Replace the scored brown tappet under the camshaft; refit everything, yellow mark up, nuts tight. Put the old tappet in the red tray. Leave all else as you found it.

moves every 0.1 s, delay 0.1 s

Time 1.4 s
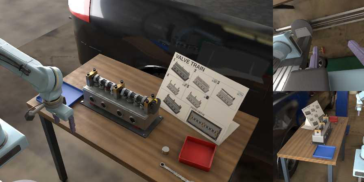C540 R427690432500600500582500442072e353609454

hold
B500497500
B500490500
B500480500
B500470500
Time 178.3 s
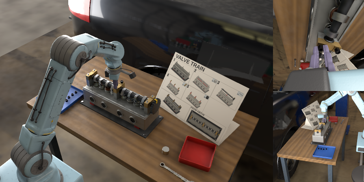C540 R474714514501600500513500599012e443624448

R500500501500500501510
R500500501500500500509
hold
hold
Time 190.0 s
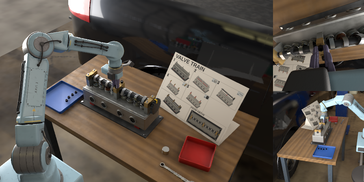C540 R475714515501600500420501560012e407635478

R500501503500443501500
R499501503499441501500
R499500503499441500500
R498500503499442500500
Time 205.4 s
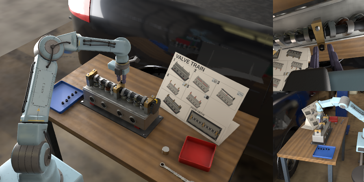C540 R483715524501600500419501558022e414642484

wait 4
R499500500
R498500500
hold
hold
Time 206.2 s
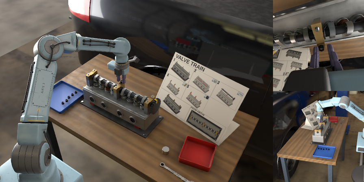C540 R482715524501600500419501558022e414642484

R500500501
hold
R500500500501500501478
hold
R500500500500500500500
hold
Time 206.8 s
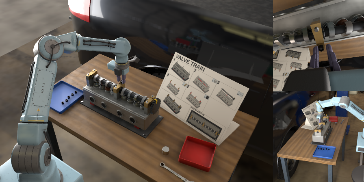C540 R482715524500600501419499558015e414642484

hold
hold
R500500500500496500500
R501500501500476500500
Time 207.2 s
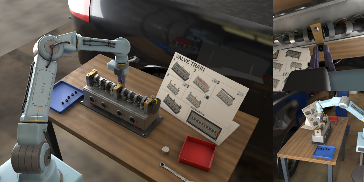C540 R482715524500600500418500558012e414642484

R501500502500454500500
R501500503500444500500
R500500503499443500500
R500500503499443500500
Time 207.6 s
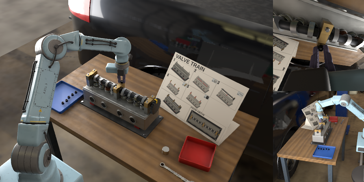C540 R482715525500600500400500504012e419638480

R499500503500443500500
R499500502500444500500
R498500502500443500500
R498500501500443500500
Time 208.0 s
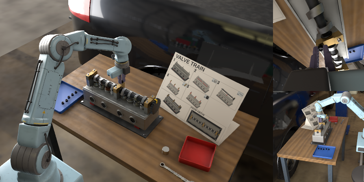C540 R482715526500600500440500420012e427634473

R497500501499443500500
R497500500499443499500
R497500499500442500500
R497500499500442500500
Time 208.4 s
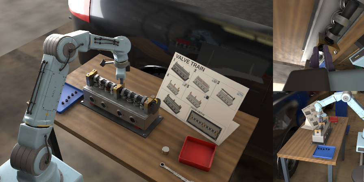C540 R480714527500600500522500402012e433631468

R498500498500443500500
R498500497500443500500
R499500497500443500500
R499500497500444499500
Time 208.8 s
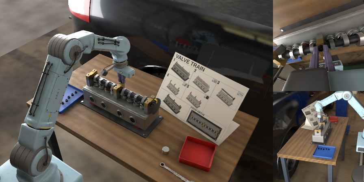C540 R479714526500600500589500454012e438630463

R500500497500445499500e508499492
R501500497499445500500
R501500497499446500500
R502500497500446500500
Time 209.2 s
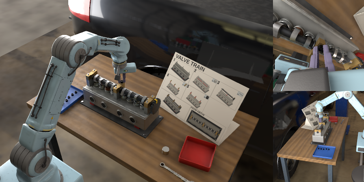C540 R479714525500600500597500525012e442630460

R502500497500446500500
R503500498500446500500
R503500498500446500500
R503500499500460500500
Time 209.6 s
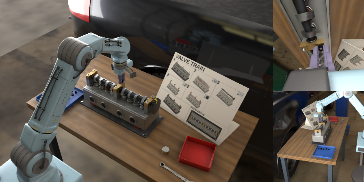C540 R480714524500600500548500588012e447630456

R502500499500482500500
hold
hold
R501500500500501500510
